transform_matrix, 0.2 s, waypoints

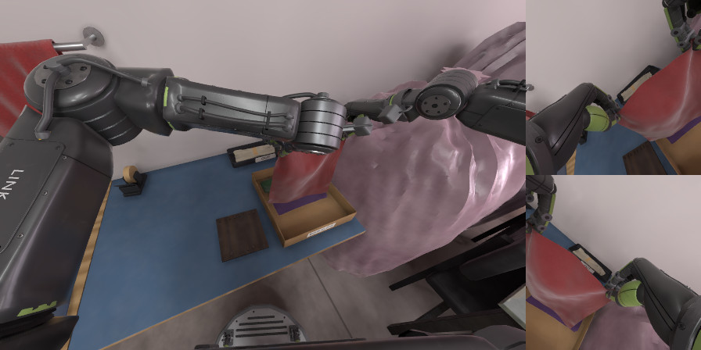R 530 -259 1136, 23 12 -97, 86 45 26, 0, tips 16 41 125, 24 51 126, 5 48 125, -10 43 56, -22 41 51. L 464 -73 1132, 25 9 -96, -95 -15 -26, 0, tips 17 -44 124, 24 -54 126, 6 -50 125, -10 -43 56, -22 -42 51. Base. Head -3 46. Camera 104 -7 1423, 69 -3 -72, -5 -100 0
right matrix: -0.462 0.855 0.234 0.530 0.887 0.447 0.118 -0.259 -0.003 0.262 -0.965 1.136; gripper: 0.000; thumb: 0.016 0.041 0.125; index: 0.024 0.051 0.126; middle: 0.005 0.048 0.125; ring: -0.010 0.043 0.056; little: -0.022 0.041 0.051
left matrix: 0.166 -0.955 0.246 0.464 -0.985 -0.147 0.095 -0.073 -0.054 -0.258 -0.965 1.132; gripper: 0.000; thumb: 0.017 -0.044 0.124; index: 0.024 -0.054 0.126; middle: 0.006 -0.050 0.125; ring: -0.010 -0.043 0.056; little: -0.022 -0.042 0.051
base: 0.000 0.000 0.000
head: -0.050 0.804

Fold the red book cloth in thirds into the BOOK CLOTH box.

right gripper: 0.001; thumb: 0.016 0.055 0.120; index: 0.022 0.043 0.123; middle: 0.005 0.041 0.122; ring: -0.011 0.043 0.056; little: -0.021 0.041 0.051
left matrix: 0.166 -0.955 0.246 0.464 -0.985 -0.147 0.095 -0.073 -0.054 -0.258 -0.965 1.133; thumb: 0.016 -0.055 0.119; index: 0.022 -0.045 0.123; middle: 0.006 -0.045 0.122; little: -0.021 -0.041 0.052
head: -0.052 0.804
